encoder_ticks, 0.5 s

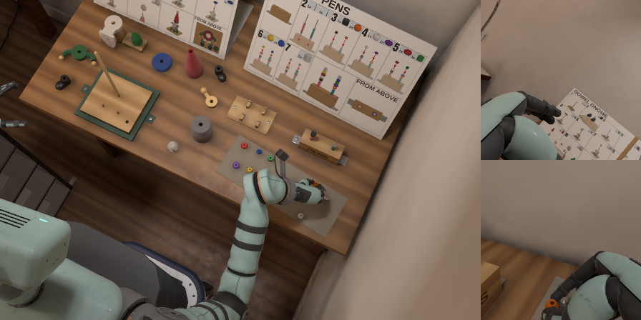R joints 20 15 -3 102 8 -112 146, 522 -364 54, 57 -6 -82, -10 -100 0, 2, tips 13 28 104, 13 50 106, 6 37 57. L joints -35 32 13 137 53 -4 72, 350 329 210, 72 -69 -1, -69 -72 -9, 81, tips 13 10 103, 18 -89 104, 3 -89 105. Torso joints 247. Base. Camera 141 -353 1368, 26 13 -96, 44 -90 -1
2280,2216,2018,3210,2137,770,3706,2,13,28,104,13,50,106,6,37,57,1654,2415,2199,3606,2650,2008,2864,81,13,10,103,18,-89,104,3,-89,105,247,0,0,2048

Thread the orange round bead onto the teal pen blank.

2421,2292,2056,3169,2280,772,3560,0,13,35,103,14,43,104,6,37,55,1653,2415,2198,3606,2650,2010,2864,81,13,10,103,18,-89,104,3,-89,105,247,0,0,2048
